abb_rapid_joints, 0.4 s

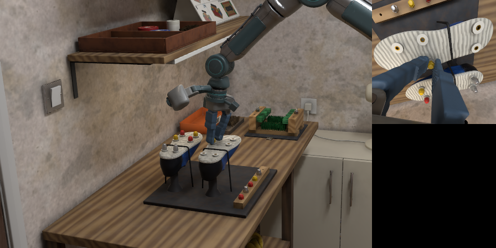R joints 14 49 85 4 39 28, 678 -155 989, 14 1 -99, 71 69 11, 13. Torso joints 303. Camera 476 1542 1557, 16 -94 -29, -99 -15 -5
MoveAbsJ [14.5,48.8,84.8,4.4,38.5,28.2], vmax, fine, tool0;
g_MoveTo 13.2;
Set_torso [302.6];

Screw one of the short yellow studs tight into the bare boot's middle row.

MoveAbsJ [14.1,48.4,86.1,0.6,35.5,87.0], vmax, fine, tool0;
g_MoveTo 9.1;
